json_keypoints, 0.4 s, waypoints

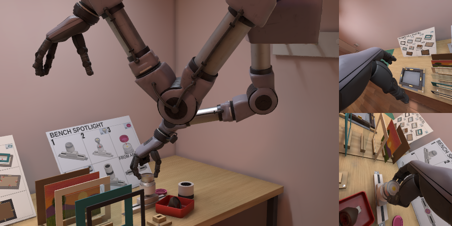R 393 -346 121, -2 -5 -100, 97 22 -3, 42, tips 15 16 124, 23 73 125, 5 73 124, -12 42 56, -28 39 51. L 511 93 533, 0 0 -100, -100 0 0, 96, tips 15 12 123, 26 -105 124, 5 -106 125, -16 -106 122, -40 -102 103. Base. Camera 119 1152 632, 12 -97 -19, -99 -13 -1
{"right": {"points": [395.4, -339.6, 240.9, 363.1, -352.8, 122.0, 423.6, -339.1, 120.2], "thumb": [14.7, 16.0, 124.2], "index": [22.9, 73.2, 124.8], "middle": [5.0, 72.9, 124.2], "ring": [-11.7, 42.0, 55.8], "little": [-27.6, 39.5, 51.1]}, "left": {"points": [510.8, 93.0, 653.3, 452.8, 93.0, 533.3, 568.8, 93.0, 533.3], "thumb": [15.0, 12.0, 123.1], "index": [25.9, -105.4, 124.4], "middle": [5.0, -106.2, 125.3], "ring": [-16.1, -106.3, 121.7], "little": [-39.7, -102.0, 103.2]}, "base": [0.0, 0.0, 0.000]}

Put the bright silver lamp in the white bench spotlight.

{"right": {"points": [394.5, -340.2, 241.6, 368.7, -351.7, 122.6, 414.7, -341.3, 121.0], "thumb": [16.7, 45.2, 117.2], "index": [21.9, 60.4, 122.9], "middle": [5.0, 61.1, 121.3], "ring": [-11.7, 43.0, 55.8], "little": [-27.6, 40.5, 51.1]}, "left": {"points": [510.7, 93.3, 653.5, 452.7, 93.3, 533.5, 568.7, 93.2, 533.5]}, "base": [0.1, 0.0, 0.000]}
